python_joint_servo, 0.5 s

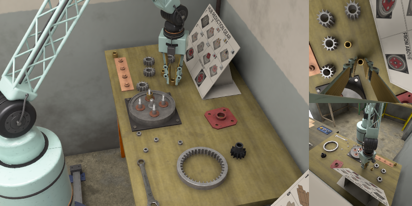R joints 63 39 107 0 34 -37, 371 -659 834, 0 0 -100, -42 -91 0, 26. Torso joints 29. Camera -1043 -289 1938, 74 -15 -65, -21 -98 -1
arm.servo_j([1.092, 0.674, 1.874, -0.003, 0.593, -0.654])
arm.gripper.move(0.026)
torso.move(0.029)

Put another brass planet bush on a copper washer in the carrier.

arm.servo_j([1.093, 0.630, 1.858, -0.003, 0.652, -0.656])
arm.gripper.move(0.023)
